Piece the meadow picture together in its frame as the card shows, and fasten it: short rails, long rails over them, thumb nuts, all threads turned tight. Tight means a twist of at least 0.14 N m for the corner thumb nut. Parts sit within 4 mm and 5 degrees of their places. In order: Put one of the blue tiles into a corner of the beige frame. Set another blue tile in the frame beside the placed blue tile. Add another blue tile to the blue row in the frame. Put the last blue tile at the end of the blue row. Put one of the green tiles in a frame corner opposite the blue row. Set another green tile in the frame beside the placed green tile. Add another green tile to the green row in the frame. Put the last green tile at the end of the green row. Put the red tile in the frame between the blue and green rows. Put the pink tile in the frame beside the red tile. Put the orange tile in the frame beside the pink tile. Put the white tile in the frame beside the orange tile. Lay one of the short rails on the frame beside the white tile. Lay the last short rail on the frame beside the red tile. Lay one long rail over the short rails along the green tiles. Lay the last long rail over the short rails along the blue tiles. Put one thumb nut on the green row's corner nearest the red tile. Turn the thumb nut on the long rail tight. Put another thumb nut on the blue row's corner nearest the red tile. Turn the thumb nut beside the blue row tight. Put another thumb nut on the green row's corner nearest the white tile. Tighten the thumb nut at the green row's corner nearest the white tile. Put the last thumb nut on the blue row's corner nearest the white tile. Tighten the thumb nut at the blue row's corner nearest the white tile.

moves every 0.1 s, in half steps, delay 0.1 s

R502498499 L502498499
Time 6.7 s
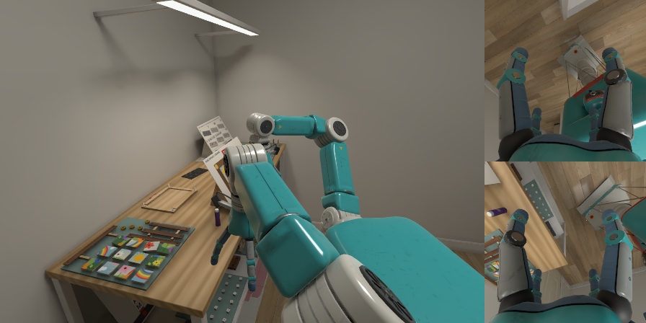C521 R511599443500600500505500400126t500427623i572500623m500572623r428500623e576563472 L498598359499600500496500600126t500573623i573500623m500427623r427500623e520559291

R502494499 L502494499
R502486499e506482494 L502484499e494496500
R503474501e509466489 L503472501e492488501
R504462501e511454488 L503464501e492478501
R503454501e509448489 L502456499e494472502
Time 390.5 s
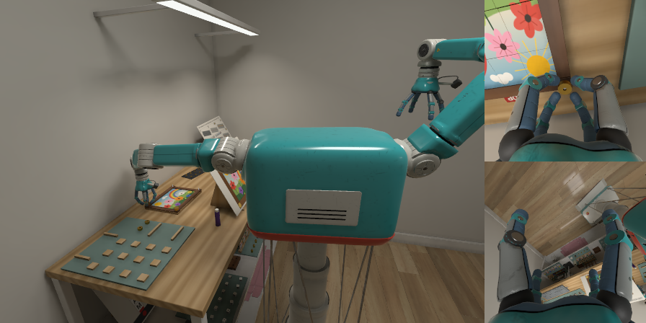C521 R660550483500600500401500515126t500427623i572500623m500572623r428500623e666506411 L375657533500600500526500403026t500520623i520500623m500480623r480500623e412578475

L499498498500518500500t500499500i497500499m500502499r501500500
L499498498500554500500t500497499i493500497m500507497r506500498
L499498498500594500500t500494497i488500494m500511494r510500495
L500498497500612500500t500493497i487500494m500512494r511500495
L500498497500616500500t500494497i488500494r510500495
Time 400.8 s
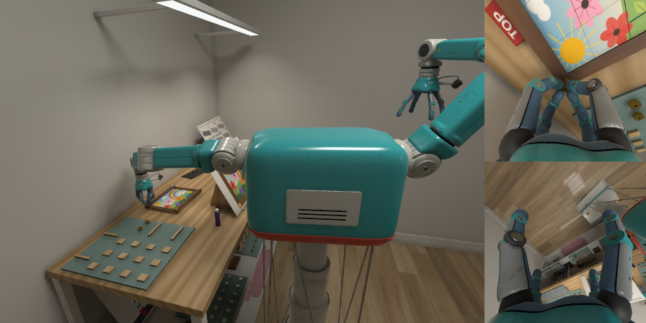C521 R660550483500600500401500515126t500427623i572500623m500572623r428500623e666507411 L375657533499600500599501489009t500511621i513500622m500488621r488500622e411580474

Lt500510502i507500501m500492501r492500501
Lt500511503i509500502m500489502r490500502
L500498500t500510503i511500503m500488503r488500503
Lt500504501i506500502m500494502r492500502
L499496498t500503500i504500500m500496500r495500500
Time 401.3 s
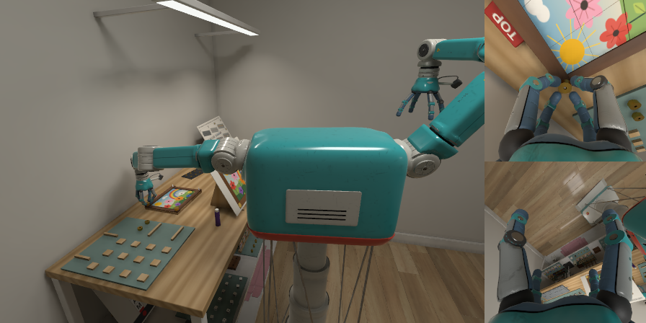C521 R660550483500600500401500515126t500427623i572500623m500572623r428500623e666507411 L375657533500600500599500489027t500521623i520500623m500480623r480500623e411580474

L500486497r498500500
L502472499500498500500
L500460497500490500500m500499500
L501450494500478500500
L502442483500462500500e490458475
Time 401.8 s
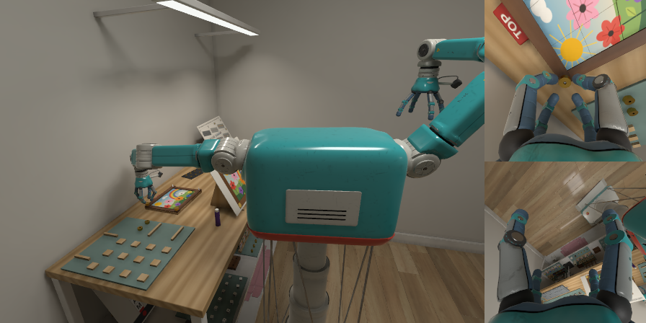C521 R660550483500600500401500515126t500427623i572500623m500572623r428500623e666507411 L375652533500600500600500492034t500524623i524500623m500476623r476500624e411577473

L506436472500446500500e489442465
L507442455500436500500e493422457
L510452443500428500500
L513468433500422500500
L514482429500416500500
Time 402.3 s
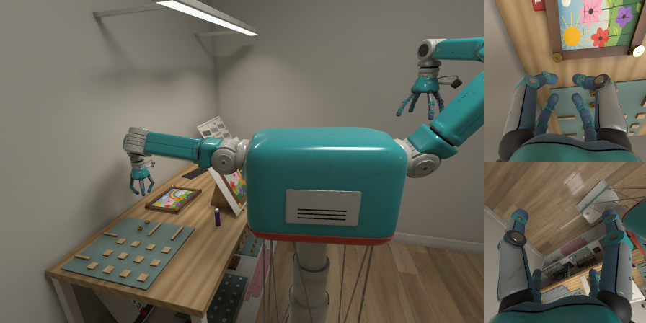C521 R660550483500600500401500515126t500427623i572500623m500572623r428500623e666506411 L376638523500600500591500541034t500524623i524500623m500476623r476500624e409558463

L515490426500412500500
L512494423500410500500
L512498423502412499500
L512504423502412499500
L512510426500418500500
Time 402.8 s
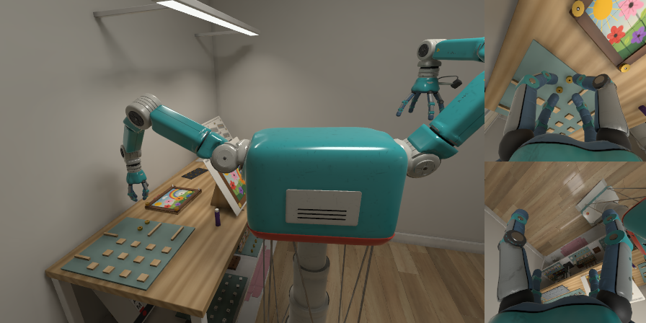C521 R660550483500600500401500515126t500427623i572500623m500572623r428500623e666506411 L380635503500600500532500595034t500524623i524500623m500476623r476500624e418534464

L512520429499424498500
L510532440500432500500
L508544452500440500500
L503548469500452500500
L503546485500466500500
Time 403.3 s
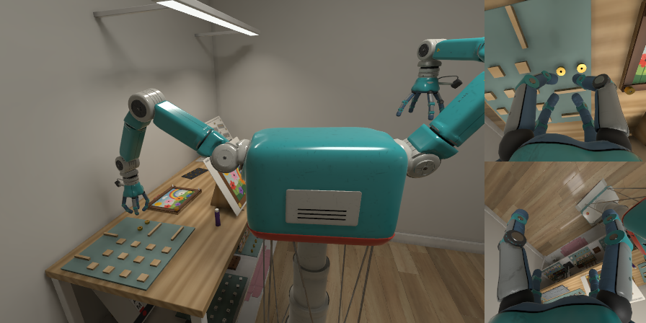C521 R660550483500600500401500515126t500427623i572500623m500572623r428500623e666506411 L383643486500600501464499593034t500524623i524500623m500476623r476500624e420531464

L501538494500482500500
L500526497
L500512500
hold
hold
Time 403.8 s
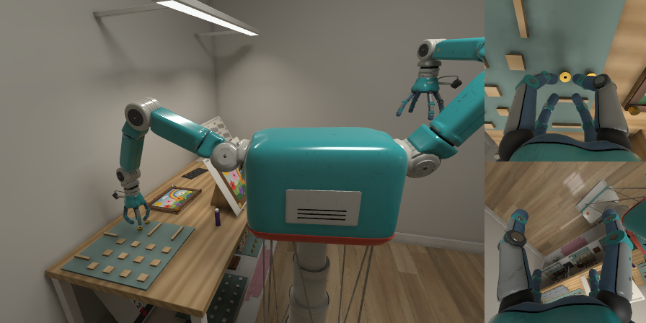C521 R660550483500600500401500515126t500427623i572500623m500572623r428500623e666506411 L383652484500600501450500587034t500524623i524500623m500476623r476500624e416537464

hold
hold
hold
hold
L499510498
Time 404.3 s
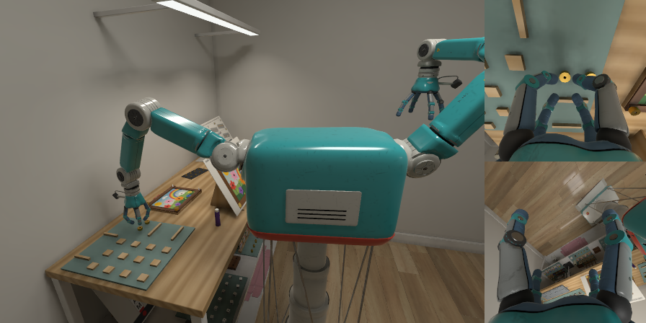C521 R660550483500600500401500515126t500427623i572500623m500572623r428500623e666506411 L383652484500600500450500587034t500524623i524500623m500476623r476500624e416537464

L499522498
L497528500
L497528500
L499524498
L500518500
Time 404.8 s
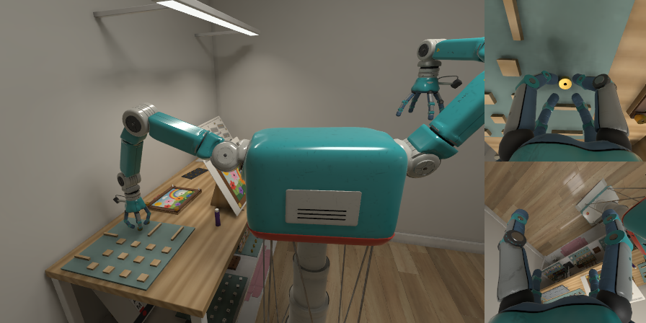C521 R660550483500600500401500515126t500427623i572500623m500572623r428500623e666506411 L383658484500600500450500587034t500524623i524500623m500476623r476500624e414542462

L500510500
hold
hold
hold
Lt500495500i495500500m500508500r506500499
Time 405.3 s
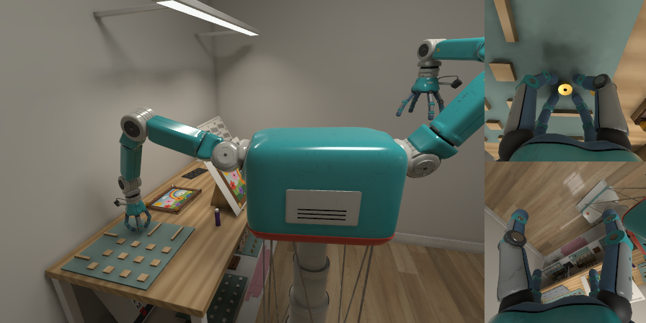C521 R660550483500600500401500515126t500427623i572500623m500572623r428500623e666506411 L383661484500600500450500587034t500524623i524500623m500476623r476500624e412545462

Lm500510500
Lt500495500m500505500r506500500
Lt500495500i495500500m500505500r505500500
Lt500495500i495500500r504500500
Li495500500r504500500
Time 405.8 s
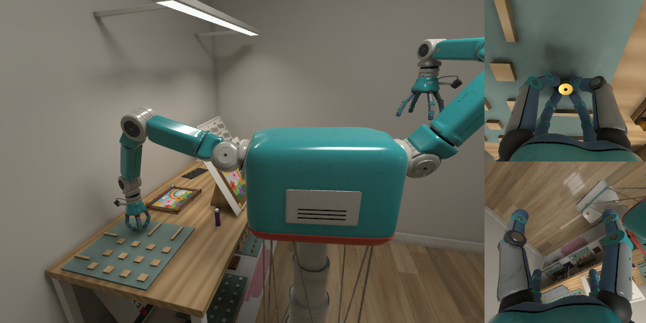C521 R660550483500600500401500515126t500427623i572500623m500572623r428500623e666506411 L383661484500600500450500587022t500518623i519500623m500483623r482500623e412545462

Lt500497498i496500498m500505497r505500498
Lt500494496i492500495m500511494r510500495
Lt500495497i493500496m500510495r509500495
Li494500497m500508496r508500496
hold
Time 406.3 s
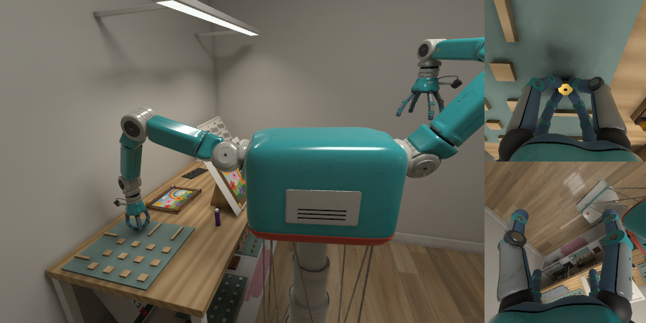C521 R660550483500600500401500515126t500427623i572500623m500572623r428500623e666506411 L383661484500600501450500587017t500516623i515500622m500485622r484500623e412545462

hold
L499476498
L500460500
L501466502
hold
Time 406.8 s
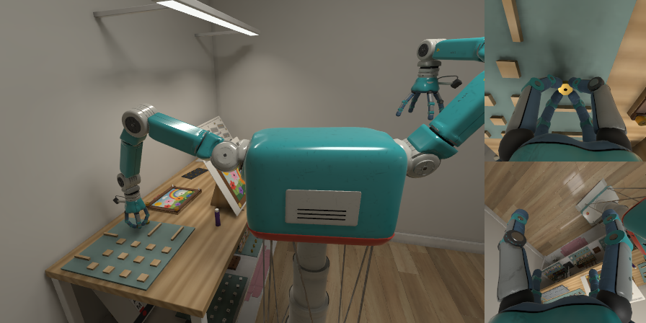C521 R660550483500600500401500515126t500427623i572500623m500572623r428500623e666506411 L382657484500600501450500587017t500516623i515500622m500485622r484500623e414541463

hold
hold
hold
hold
Le497502490
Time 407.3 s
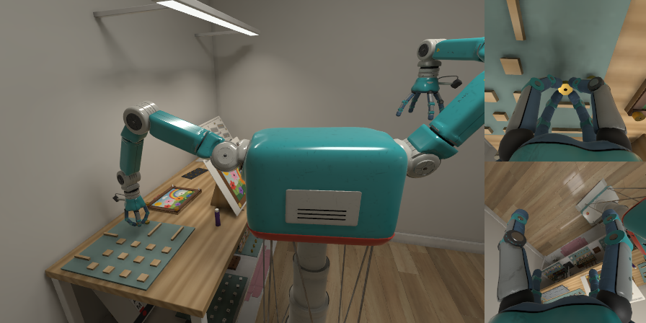C521 R660550483500600500401500515126t500427623i572500623m500572623r428500623e666506411 L383655484500600501450500587017t500516623i515500622m500485622r484500623e415540463

L499498498
Le494504487
hold
Le494504487
hold
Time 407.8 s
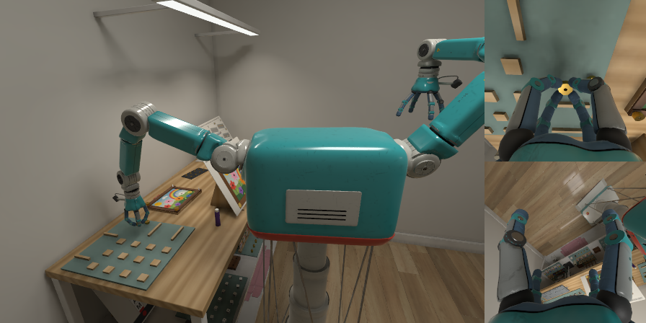C521 R660550483500600500401500515126t500427623i572500623m500572623r428500623e666507411 L383655484500600501450499587017t500516623i515500622m500485622r484500623e414540461

L500498500e494506487
Le496504485
hold
Le497502490
hold
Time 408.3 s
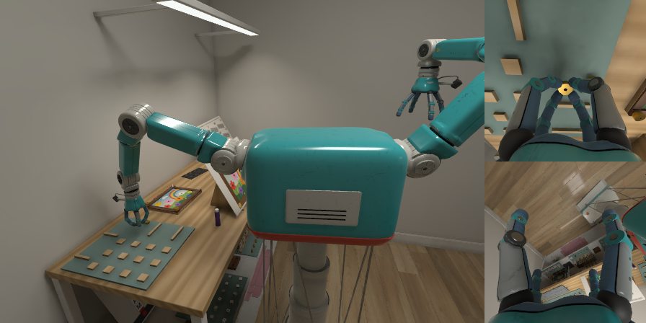C521 R660550483500600500401500515126t500427623i572500623m500572623r428500623e666507411 L383655484500600501450500587017t500516623i515500622m500485622r485500623e413541458

L500498500e497504490
Le497506487
hold
hold
hold
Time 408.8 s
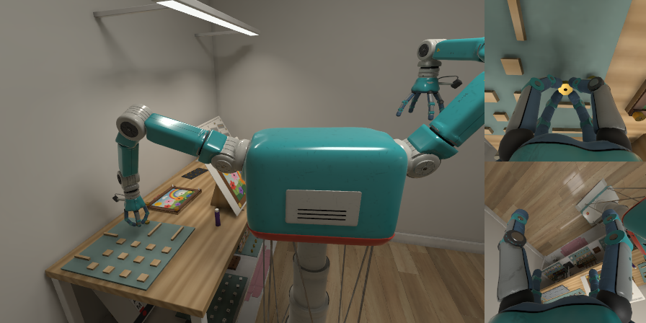C521 R660550483500600500401500515126t500427623i572500623m500572623r428500623e666507411 L383655484500600501451500587017t500516623i515500622m500485622r485500623e412542455

hold
L505458506500492500500e508478478
L511418517498484501500
L523408538498470501500t500494497i495501498m500507497r507501496
L535424559500456500500
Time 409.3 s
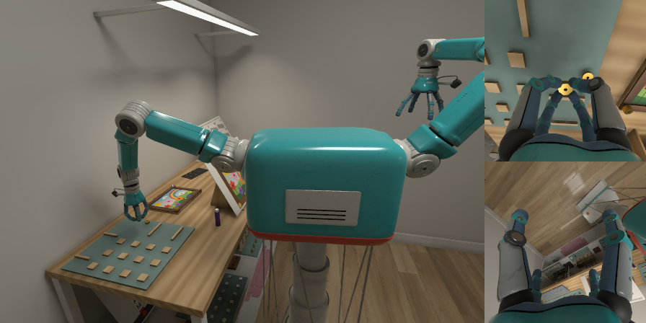C521 R660550483500600500401500515126t500427623i572500623m500572623r428500623e666507411 L383647486500600500445500584017t500516623i515500622m500485622r485500623e414537451

L546450581500444500500
L553476591500436500500
L558490597500426500500
L558496600500420500500i493501497m500509496r508501496
L557498598500416500500t500493496i492501496m500510495r510501495
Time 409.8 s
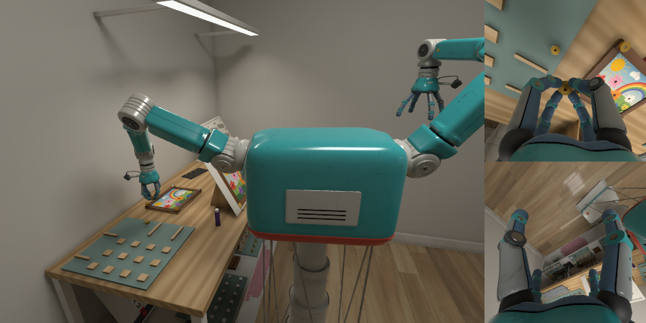C521 R660550483500600500401500515126t500427623i572500623m500572623r428500623e666507411 L396635507500600500411500545017t500516622i516500622m500485622r485500622e415535454

L557500598501414502500t500492496i491501495m500511494r511501495
L557500598501412502500i491501495r511501495
L557498598501412502500i491501496r511501495
L557498598501414502500i492501496m500511495r511501495e500572567
L557498598503418500500
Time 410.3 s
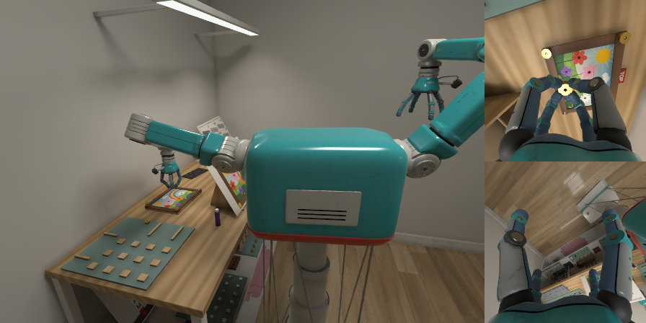C521 R660550483500600501401500515126t500427623i572500623m500572623r428500623e666507411 L412635534500600500405500468016t500515622i515500622m500485622r485500622e411553467

L560498599503424500500
L557502595500430500500
L554514592500440500500
L551530588500450500500
L539552567501466502500
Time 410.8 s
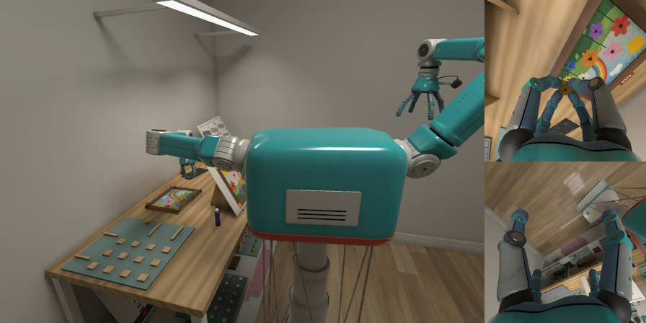C521 R660550483500600501401500515126t500427623i572500623m500572623r428500623e666507411 L427637560500600500446500416016t500515622i515500622m500485622r485500622e418570489

L528568544501480502500
L514564520
L502546506
L499526498
hold
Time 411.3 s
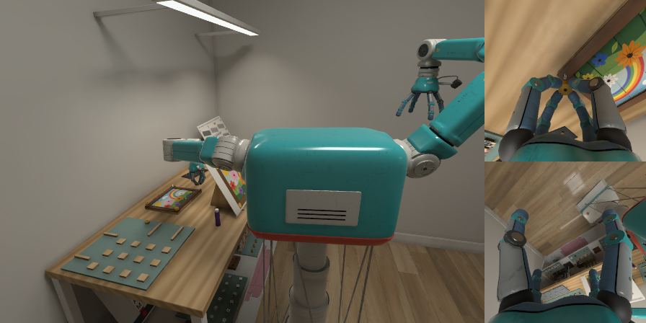C521 R660550484500600500401500515126t500427623i572500623m500572623r428500623e666507411 L434652571500600500461500408016t500515622i515500622m500485622r485500622e427581501

hold
hold
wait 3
L503500497
L505502496
L503504495
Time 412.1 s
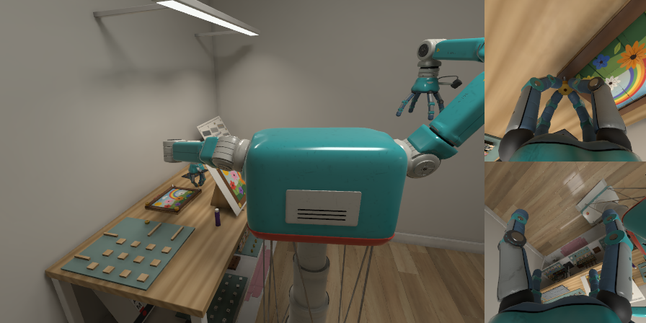C521 R660550483500600500401500515126t500427623i572500623m500572623r428500623e666507411 L434653571500600500461500408016t500515622i515500622m500485622r485500622e427582500

L500506497
L499506498
L500508500
L500508500
L500508497
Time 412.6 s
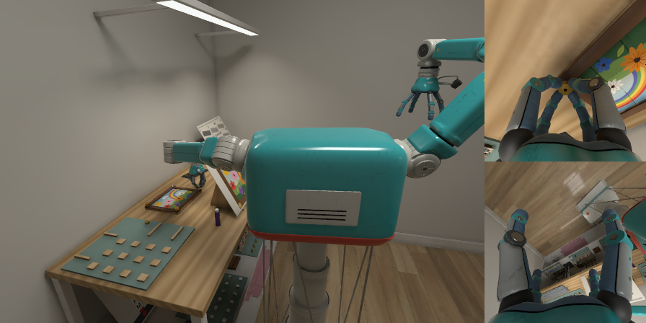C521 R660550483500600500401500515126t500427623i572500623m500572623r428500623e666507411 L434655571500600500461500408016t500515622i515500622m500485622r485500622e427583500

L500506497t500494497i494501498m501509496r508501497
L500504500t500495498i496501499m501507497r506501498
L500500500500504500500m501507497
L500500500500512500500t500494497i494501497m501509496r508501496
L500502500500528500500t500493496i492501496m501510495r509501495
